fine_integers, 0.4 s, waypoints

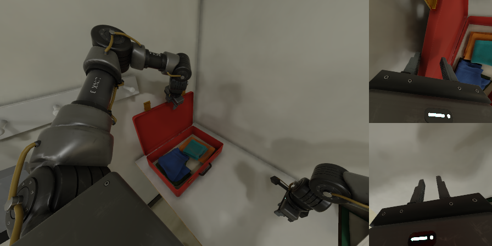R 527 -152 897, 11 3 -99, 98 -17 10, 30. L 590 522 1155, 27 50 -82, -9 -84 -54, 51. Base. Head 38 38. Camera 118 54 1526, 62 49 -62, 62 -79 0
52690,-15219,89664,23597,19883,1554,2960,59005,52182,115548,-25586,2122,-3148,5095,0,0,0,6647,6637

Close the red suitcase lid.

52714,-15232,89659,23602,19883,1556,2960,58760,49357,115795,-25932,2094,-3159,4595,-9,0,-1,6642,6641
